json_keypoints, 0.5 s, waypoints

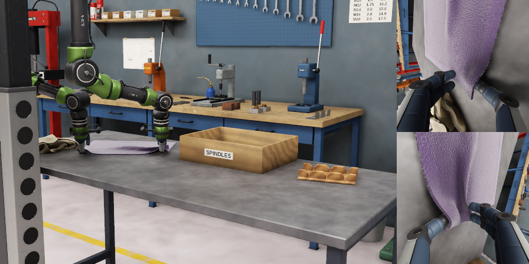R 449 -264 31, 54 46 -71, 54 46 71, 24, tips 0 -22 145, 12 20 146, -12 20 146. L 238 -14 30, 54 45 -71, -54 -46 -71, 28, tips 0 23 146, 12 -22 147, -12 -22 147. Base. Camera -1131 -1634 458, 79 59 -17, 60 -80 0
{"right": {"points": [383.8, -318.4, 115.4, 436.8, -273.8, 14.9, 460.7, -253.5, 46.3], "thumb": [0.0, -21.7, 145.3], "index": [11.5, 19.7, 146.3], "middle": [-11.5, 19.8, 146.3]}, "left": {"points": [173.3, -68.3, 115.3, 225.4, -24.9, 13.5, 251.2, -3.1, 47.1], "thumb": [0.0, 23.2, 145.9], "index": [11.5, -21.6, 146.7], "middle": [-11.5, -21.6, 147.1]}, "base": [0.0, 0.0, 0.000]}

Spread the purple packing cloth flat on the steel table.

{"right": {"points": [384.5, -318.0, 115.7, 437.1, -273.8, 14.6, 461.8, -252.8, 47.2], "thumb": [0.0, -22.7, 145.3], "index": [11.5, 20.7, 146.3], "middle": [-11.5, 20.8, 146.2]}, "left": {"points": [174.1, -68.6, 115.8, 226.2, -25.2, 14.0, 251.9, -3.5, 47.5], "thumb": [0.0, 22.5, 146.0], "index": [11.5, -21.4, 146.8], "middle": [-11.5, -22.3, 146.7]}, "base": [0.0, 0.2, 0.000]}
